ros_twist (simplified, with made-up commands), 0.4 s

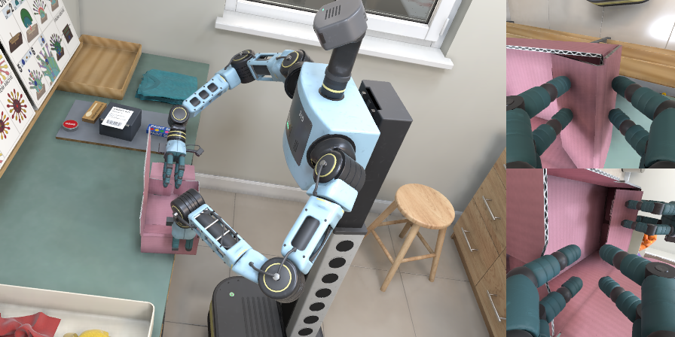R 425 -95 891, 6 86 -51, -9 52 85, 16, tips 19 -17 131, 19 16 131, -19 16 131, -19 -16 131. L 397 103 865, -1 -36 -93, 4 93 -36, 37, tips 19 27 131, 19 -26 131, -19 -26 131, -19 27 131. Base. Camera 505 1050 1960, -21 -74 -64, -98 12 18

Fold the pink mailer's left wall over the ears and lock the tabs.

right_twist: {linear: {x: 0.000, y: -0.002, z: 0.000}, angular: {x: 0.00, y: 0.00, z: 0.00}}
right_gripper: {position: 0.018}
right_thumb: {thumb_x: -0.003, thumb_y: 0.000, thumb_z: 0.001}
right_index: {index_x: 0.000, index_y: 0.000, index_z: 0.000}
right_middle: {middle_x: 0.000, middle_y: 0.000, middle_z: 0.000}
right_ring: {ring_x: 0.000, ring_y: 0.000, ring_z: 0.000}
left_twist: {linear: {x: -0.001, y: -0.003, z: -0.049}, angular: {x: 0.55, y: -0.02, z: 0.00}}
left_gripper: {position: 0.022}
left_thumb: {thumb_x: 0.000, thumb_y: -0.019, thumb_z: -0.005}
left_index: {index_x: 0.000, index_y: 0.030, index_z: -0.006}
left_middle: {middle_x: 0.000, middle_y: 0.027, middle_z: -0.006}
left_ring: {ring_x: 0.000, ring_y: -0.028, ring_z: -0.005}
cmd_vel: {linear: {x: 0.000, y: 0.000}, angular: {z: 0.000}}
